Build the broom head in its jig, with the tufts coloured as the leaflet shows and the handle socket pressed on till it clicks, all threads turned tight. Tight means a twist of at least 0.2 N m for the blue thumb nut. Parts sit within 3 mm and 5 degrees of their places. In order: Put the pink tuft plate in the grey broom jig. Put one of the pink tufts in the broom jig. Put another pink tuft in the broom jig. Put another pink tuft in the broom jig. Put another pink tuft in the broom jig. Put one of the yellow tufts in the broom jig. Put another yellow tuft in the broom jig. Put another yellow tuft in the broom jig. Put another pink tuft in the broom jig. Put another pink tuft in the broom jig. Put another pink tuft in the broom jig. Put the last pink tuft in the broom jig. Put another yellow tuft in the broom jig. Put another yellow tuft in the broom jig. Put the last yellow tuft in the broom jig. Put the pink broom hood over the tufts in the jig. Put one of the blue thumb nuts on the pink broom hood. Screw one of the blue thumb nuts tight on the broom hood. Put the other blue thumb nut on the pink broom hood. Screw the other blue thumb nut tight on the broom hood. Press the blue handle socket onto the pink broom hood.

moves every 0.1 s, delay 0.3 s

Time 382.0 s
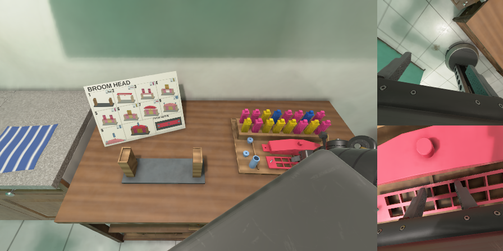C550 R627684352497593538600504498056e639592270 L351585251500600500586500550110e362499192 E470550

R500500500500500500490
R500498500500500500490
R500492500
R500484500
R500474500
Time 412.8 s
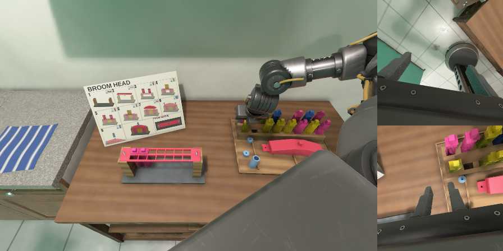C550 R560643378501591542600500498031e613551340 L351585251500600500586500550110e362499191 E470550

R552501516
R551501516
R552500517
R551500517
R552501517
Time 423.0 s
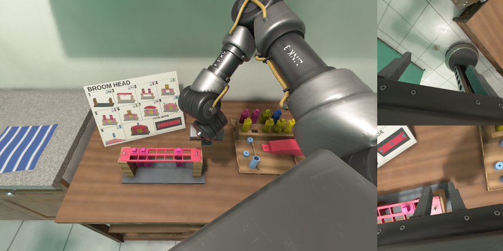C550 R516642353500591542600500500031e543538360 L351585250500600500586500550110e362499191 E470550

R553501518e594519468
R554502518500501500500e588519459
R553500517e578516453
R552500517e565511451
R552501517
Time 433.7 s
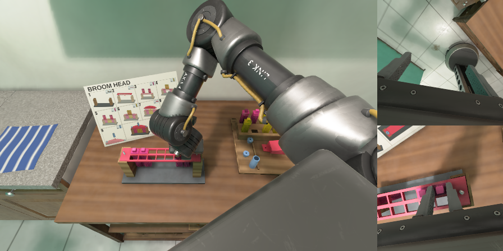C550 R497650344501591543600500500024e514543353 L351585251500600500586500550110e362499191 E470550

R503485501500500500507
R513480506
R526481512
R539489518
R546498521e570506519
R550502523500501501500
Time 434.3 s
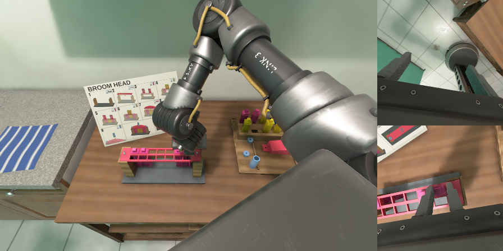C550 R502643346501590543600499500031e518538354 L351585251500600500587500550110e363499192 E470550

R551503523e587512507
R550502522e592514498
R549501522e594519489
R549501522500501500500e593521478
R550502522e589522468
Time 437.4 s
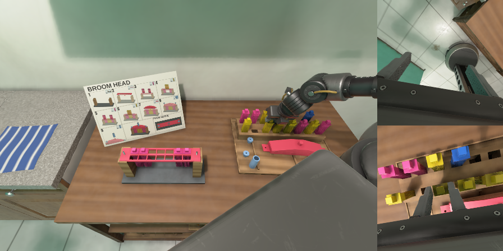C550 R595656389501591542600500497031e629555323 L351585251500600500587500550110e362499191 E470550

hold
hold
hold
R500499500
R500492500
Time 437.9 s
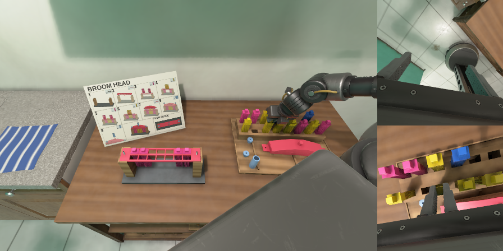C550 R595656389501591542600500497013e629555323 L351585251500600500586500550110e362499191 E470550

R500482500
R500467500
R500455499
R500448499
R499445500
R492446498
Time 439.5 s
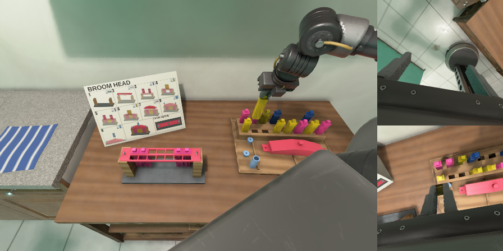C550 R569612380501591542600500497013e623544331 L351585251500600500587500550110e362499191 E470550

R446499482e433465529
R447500481e429469524
R447500482e426473518
R447500482
R446500481
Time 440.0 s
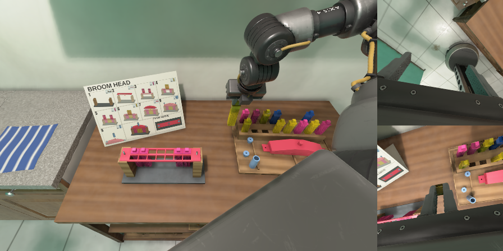C550 R540612371501590543600500498013e593525349 L351585251500600500586500550110e362499191 E470550

R446500481e431485501
R447500482e432483493
R448499482500499500500e436486488
R447499482e441493487
R447500482e446498486
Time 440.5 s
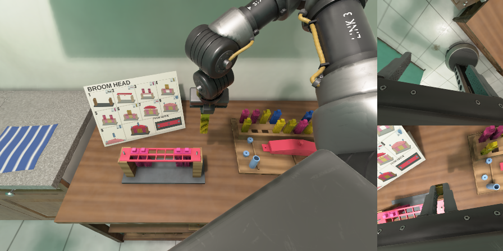C550 R511612360501590543600500498013e553514354 L351585251500600500586500550110e362499191 E470550

R448500482e450501484
R448500483e453502482
R450499483e458503482
R459504485500499501500e465508485
R471512490e472512489
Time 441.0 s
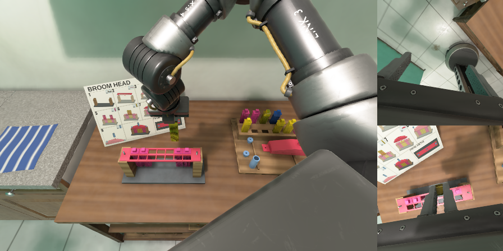C550 R483612351501591542600499499013e521511347 L351585251500600500586500550110e362499191 E470550

R483516495
R494516498
R500511500
hold
hold
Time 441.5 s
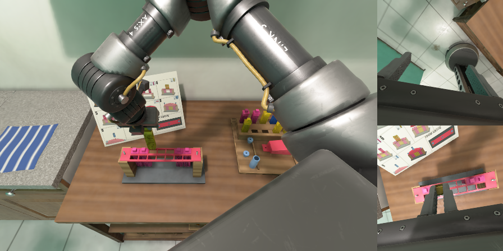C550 R464616344500591542600500499013e504516340 L351585251500600500586500550110e362499192 E470550

R500499500
hold
R500501501
R501503501
R501507501
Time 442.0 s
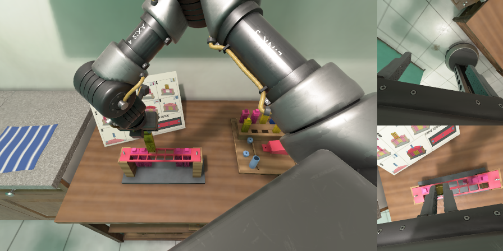C550 R463619344500591542600500500013e502518340 L351585251500600500586500550110e362499192 E470550

R501511500
R501519499
R500530500
R500539501
R500544500
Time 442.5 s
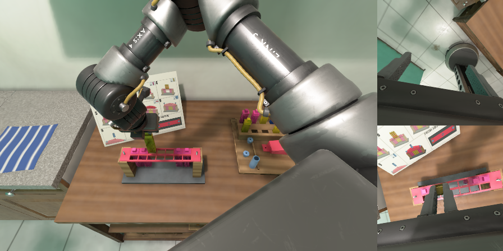C550 R463622345500591542600500500013e502520341 L351585251500600500586500550110e362499191 E470550

R500542500e491533501
R500533500e492526499
R500522499e495516499
R501516498e496514499
R500509499500500500511
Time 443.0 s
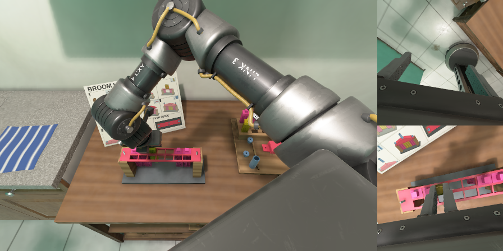C550 R463642344500591542600500500013e497537342 L351585250500600500587500550110e362499191 E470550

hold
hold
R501500499
hold
hold
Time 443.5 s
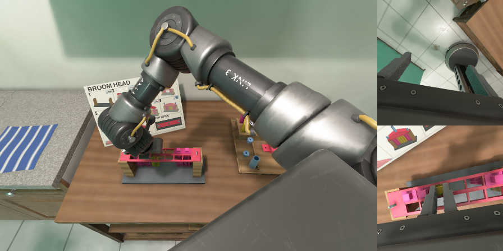C550 R463650344500591543600500499016e495543342 L351585251500600500586500550110e362499191 E470550

hold
hold
R501493501
R503486501500500500507
R513481504
R525480508
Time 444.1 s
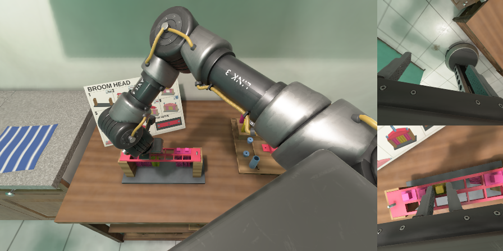C550 R464650344500591542600500500024e495543342 L351585251500600500586500550110e362499191 E470550

R538487512
R548497515e535492519
R552502516e541497521
R553502516e551507524
R551501515e554510522
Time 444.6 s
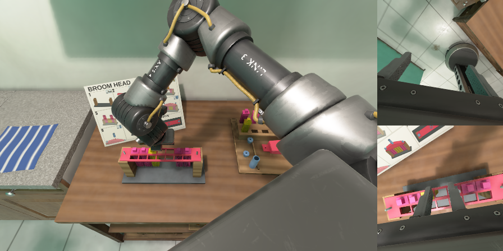C550 R476641348500590543600500500031e505535347 L351585251500600500587500550110e362499192 E470550

R551501515500501499500
R552501516
R552501516e570512512
R552501515e574514507
R552502515e576514500
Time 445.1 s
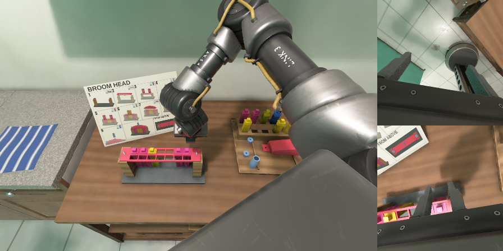C550 R504642357501591542600500499031e531537358 L351585251500600500587500550110e362499191 E470550

R551502516e579514492
R552502516500501500500e583518484
R551501515e581517475
R551501515e576516469
R552501516e572514463
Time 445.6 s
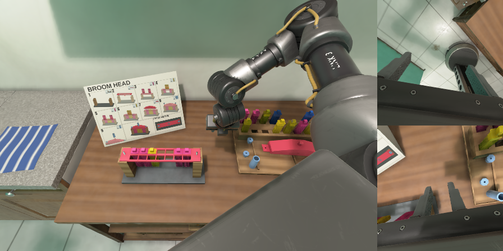C550 R532643365501591542600500499031e571543360 L351585250500600500586500550110e362499191 E470550

R551501515
R552500516
R551501516
R551501515500501500500
R552501515
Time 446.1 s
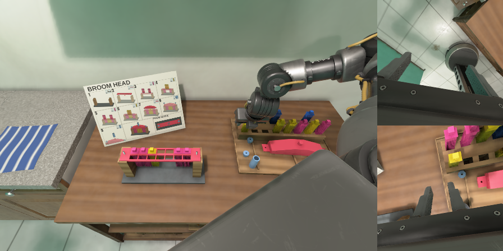C550 R559644374501591542600500498031e610551343 L351585251500600500587500550110e362499191 E470550

R550501515
R550501515
R549501515
R547502514
R538506512
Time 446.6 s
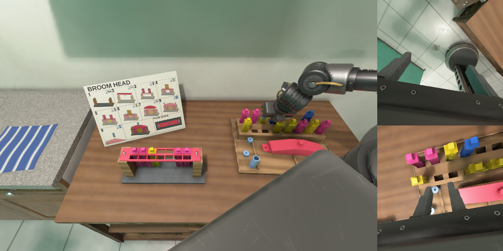C550 R587644382501591542600500497031e630554322 L351585251500600500586500550110e362499191 E470550

R527511509501501500500
R515513505
R506511501
R501506500
hold
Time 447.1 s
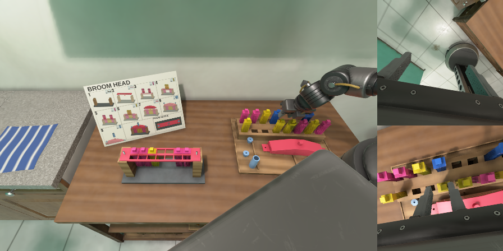C550 R607648389502591542600500496031e636555313 L351585251500600500586500550110e362499191 E470550

hold
R500500499
R500501499
R500506500
R499512500500499500500
R500514500
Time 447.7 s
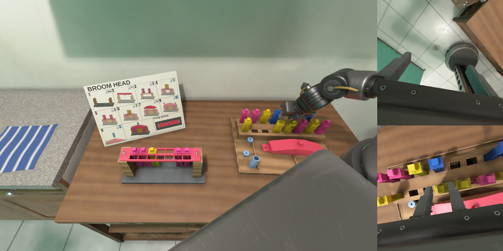C550 R608650389502591542600500496031e636555314 L351585251500600500586500550110e362499191 E470550

R500511500
R500506499
R500502499
hold
R500499500500500500469
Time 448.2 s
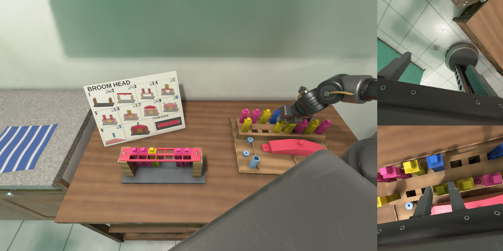C550 R608655389501591542600500497031e634555316 L351585251500600500587500550110e362499191 E470550

hold
hold
R500500500
hold
hold
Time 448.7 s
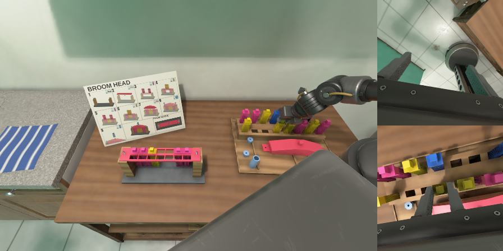C550 R608656388501591542600500497020e634555317 L351585251500600500586500550110e362499191 E470550

R500499500
R500493500
R500484500
R500469500
R499456500
R499449499
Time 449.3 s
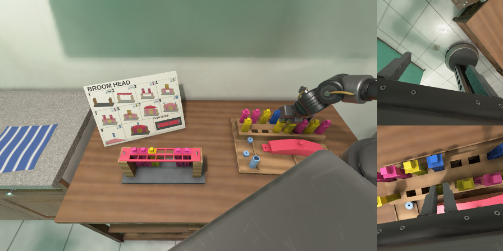C550 R608654388501591542600500497013e634555316 L351585251500600500586500550110e362499191 E470550

R499447500
R494447500
R487449499
R473459497
R460469496
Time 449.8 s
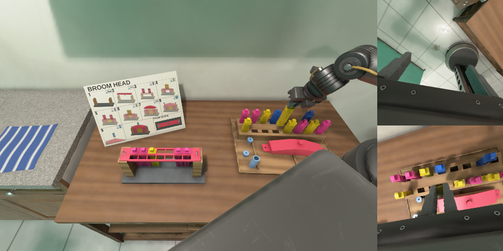C550 R608629388501590543600500497013e638554309 L351585251500600500586500550110e362499192 E470550

R450481495
R446493495
R444499494499499500500e474492536
R445500493e472485536 Le500499500
R446500492e468480536
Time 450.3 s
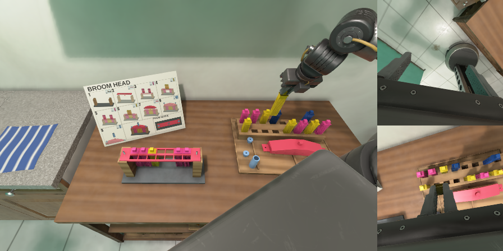C550 R589612386501590543600500497013e634551316 L351585251500600500586500550110e362499192 E470550

R445498492e463475537
R446499489e457471536
R446500488e452466533
R446500487500499500500e445461530
R447500485e441464526
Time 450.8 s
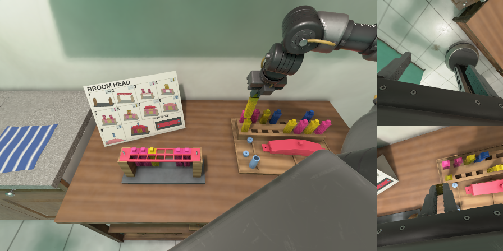C550 R560612382501591542600500498013e618543336 L351585251500600500586500550110e362499191 E470550

R448499483e439474523
R449500482e438480519
R449500480e433474512
R450500479e433477507
R450499478e435484503
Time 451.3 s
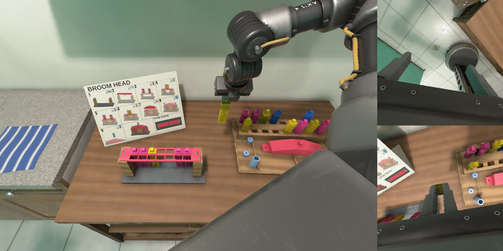C550 R531612374501590543600499498013e588525351 L351585251500600500587500550110e362499191 E470550

R450500476e436491500
R452500475500499501500e438491494
R453500474e438485486
R453499473e439486482
R453499473e443493481
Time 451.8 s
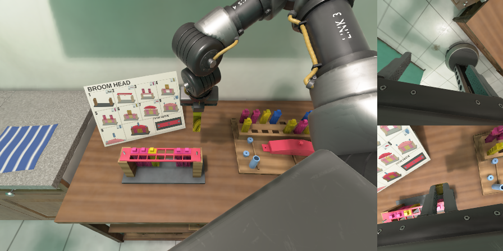C550 R504612362501591542600500499013e551515355 L351585251500600500586500550110e362499192 E470550

R455500474e450498482
R459502478500499500500
R469508483
R481516489
R491517495
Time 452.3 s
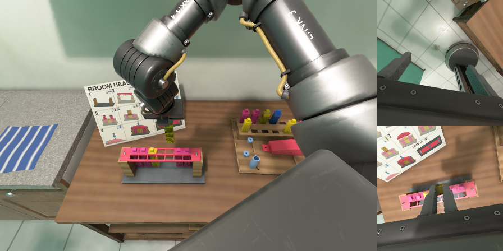C550 R480612348500590543600500499013e520511346 L351585251500600500586500550110e362499192 E470550

R498512499
R500506500
hold
hold
hold
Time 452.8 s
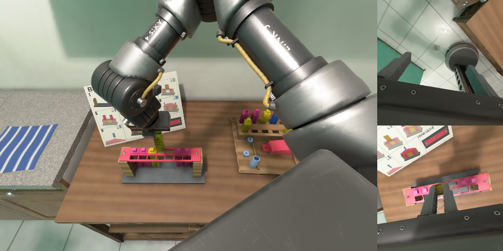C550 R472619344500590543600500500013e508516343 L351585251500600500587500550110e362499191 E470550

R501503500
R501506501
R501509501
R501513500
R500524500
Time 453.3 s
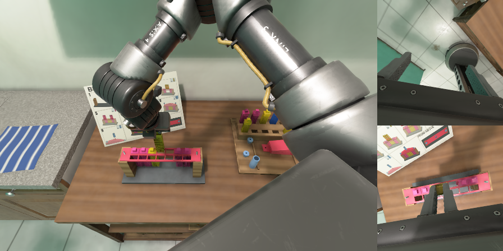C550 R472620344500590543600500500013e508517343 L351585251500600500586500550110e362499192 E470550

R500535500e489528503
R500542500e488534503
R500545500e491537504
R500538500e494532503
R501527500e494523500
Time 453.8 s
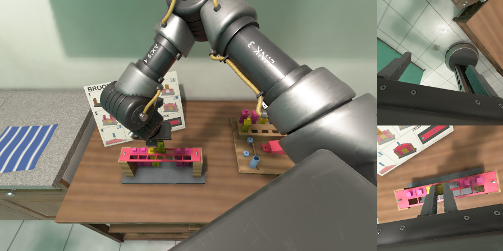C550 R472633344500590543600500500013e504526345 L351585251500600500586500550110e362499192 E470550

R500517499
R500512498500500500511
hold
R500502500
hold
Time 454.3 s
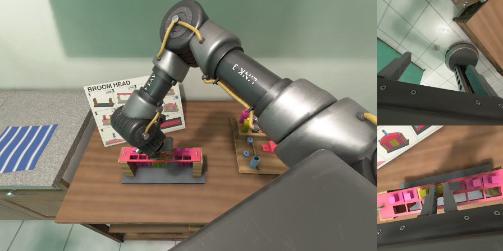C550 R472650344500590543600500500013e500542345 L351585251500600500587500550110e362499192 E470550

R501500500
hold
hold
hold
R501492500
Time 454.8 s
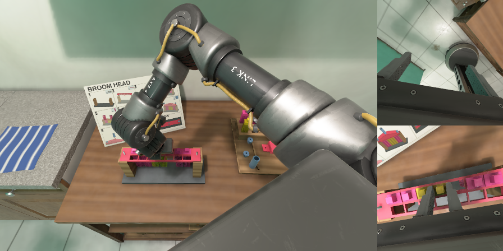C550 R472650344500591542600500500024e500543345 L351585251500600500586500550110e362499191 E470550

R504485501500500500507
R514481504
R527481507
R541488510
R551497512
R554501513501501500500e539498517
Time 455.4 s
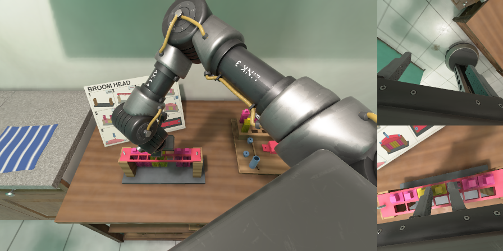C550 R475645345500590543600500500031e503538346 L351585251500600500587500550110e362499192 E470550

R555501514e543500516
R554501513e557509519
R554501513501500500500e563512517
R555502513e564509511
R555501513e571508506
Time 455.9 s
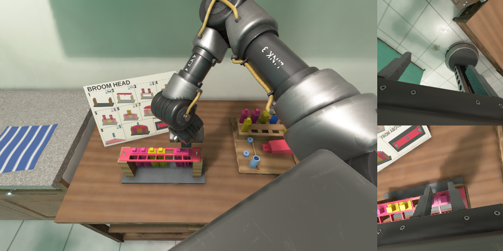C550 R500642351500590543600500499031e523535355 L351585250500600500586500550110e362499191 E470550

R554501513501501500500e583514500
R554501513e590519492
R554501513501500499500e596522479
R554501513501500500500e598522467
R555501513e595521455
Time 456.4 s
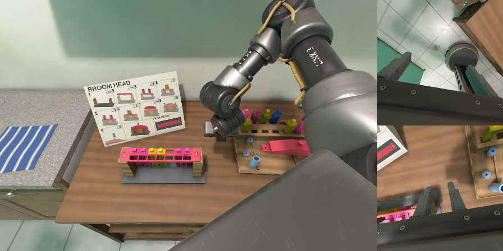C550 R529643358500590545600501499031e562541361 L351585251500600500587500550110e362499191 E470550

R555501513501500500500e586521444
R554500513
R554500513502500500500
R553500513
R553500513501500500500
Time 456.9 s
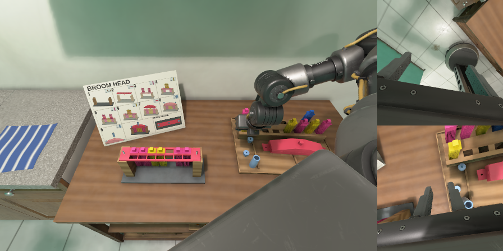C550 R558642365500589545600500498031e612551341 L351584251500600500586500550110e362499191 E470550

R553501513
R554501512501501500500
R554500513
R554501513501500500500e513504468
R553501513e510504474
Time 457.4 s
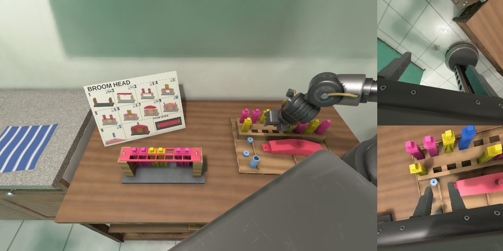C550 R587643373501588547600500498031e636555312 L351585251500600500586500550110e362499191 E470550

R552500513502500500500e507503479
R553501513e505501485
R554501513501501499500e503501491
R552500512e501502496
R550501512
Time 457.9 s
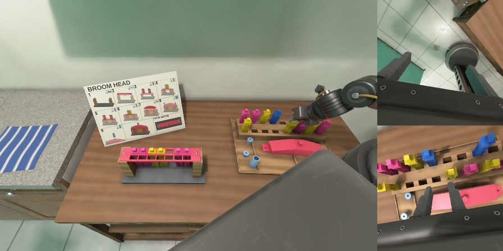C550 R616644380501588548600501498031e643557297 L351585251500600500587500550110e362499191 E470550

R541506510501500500500
R530511507
R517513504
R506511502
R501506500
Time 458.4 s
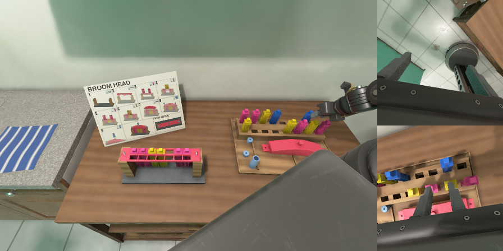C550 R643645386501587549600500497031e643557296 L351585251500600500587500550110e362499191 E470550

hold
hold
hold
R500507500
R499513500
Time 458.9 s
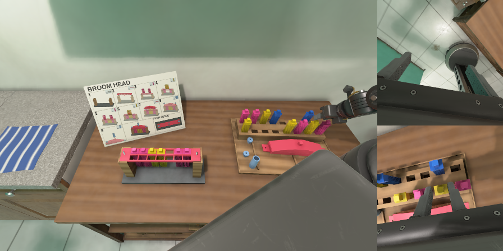C550 R647650387501587550600500497031e642557299 L351585251500600500586500550110e362499191 E470550

R499514500
R500511500
R500507499
R500502499
hold
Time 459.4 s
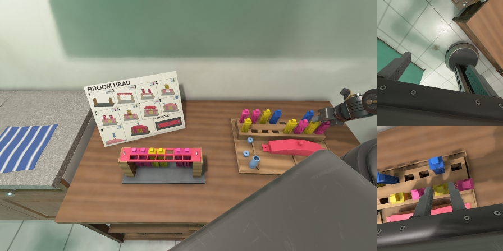C550 R647654387501587550600500497031e641557301 L351585251500600500587500550110e362499191 E470550

R500499500500500500469
R500500500
hold
hold
hold
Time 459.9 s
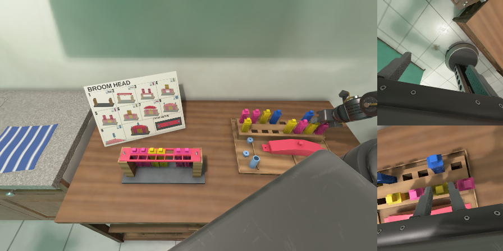C550 R647656387501587550600500497031e641558303 L351585251500600500586500550110e362499192 E470550

hold
R500498500
R500492500
R500483500
R499469500
R500455500
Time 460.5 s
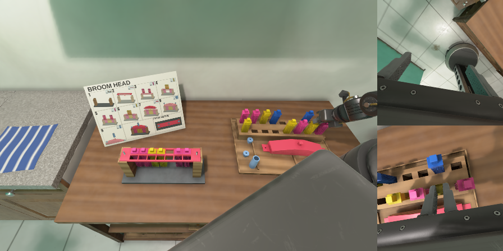C550 R647655387501587550600500497013e641557302 L351585251500600500586500550110e362499191 E470550

R500447499
R498445500500500500500e505494486
R492446500e503496488
R485450499
R471460498
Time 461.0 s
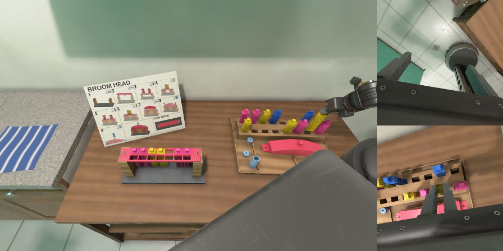C550 R647637387502587550600500497013e644554295 L351585251500600500586500550110e362499192 E470550

R457471497
R448483497
R444494496e496501513
R443499496e495503518
R444500496
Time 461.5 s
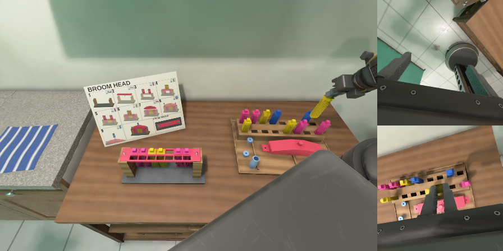C550 R635614386502586550600500497013e645552291 L351585251500600500586500550110e362499192 E470550

R444500495500499500500
R444500494
R444500493
R447500493
R463501495
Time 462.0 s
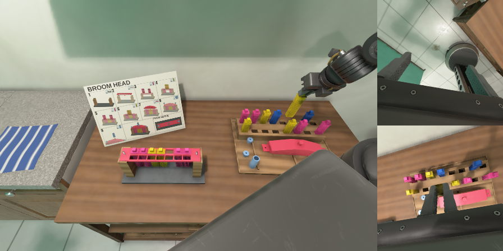C550 R605612383502586550600499497013e641551301 L351585251500600500586500550110e362499191 E470550

R480500497
R488500497
R489500497
R489501497
R487501498500499501500
